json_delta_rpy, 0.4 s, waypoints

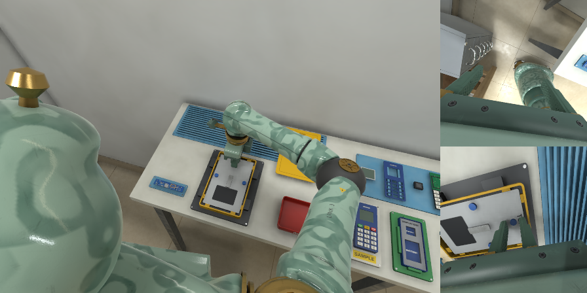R 523 -143 39, -1 0 -100, 98 -18 -1, 22. L 388 323 132, 0 0 -100, 0 -100 0, 110. Base. Camera 64 -167 751, 58 9 -81, 14 -99 -1

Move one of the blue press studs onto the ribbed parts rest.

{"right": {"position": {"x": -0.1, "y": -0.1, "z": -7.3}}, "left": {"position": {"x": 0.0, "y": -0.2, "z": 0.1}}}
